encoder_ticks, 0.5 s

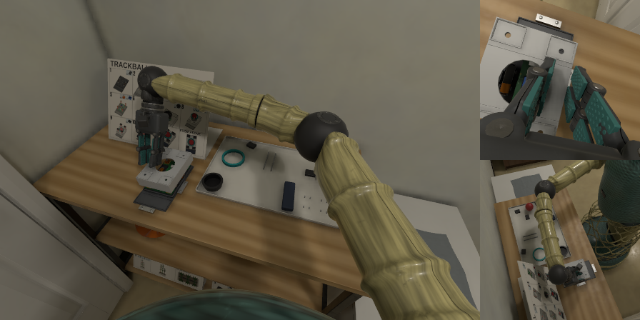R joints 88 -17 94 68 118 96 -92, 521 435 885, -52 0 -85, 1 100 -1, 25. Torso joints 517. Base. Camera 128 24 1369, 68 20 -70, 29 -96 0
3053,1859,3121,2822,3390,3144,1001,25,517,0,0,2048

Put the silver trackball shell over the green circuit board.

3031,1859,3103,2820,3373,3127,990,17,517,0,0,2048
